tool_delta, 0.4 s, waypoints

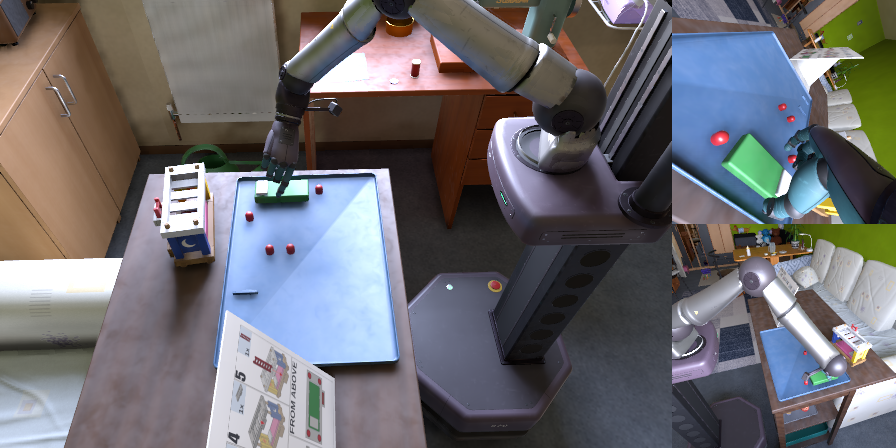R -139 814 804, -33 94 -4, 5 -3 -100, 51, tips 15 2 124, 15 91 125, 7 44 74, -10 40 66, -21 39 60. Base. Camera 872, -1 77 63, 100 1 0

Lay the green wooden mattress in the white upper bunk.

R509499529501501500487t500509500i500489500m500500500r500500500l500500500 B500500500
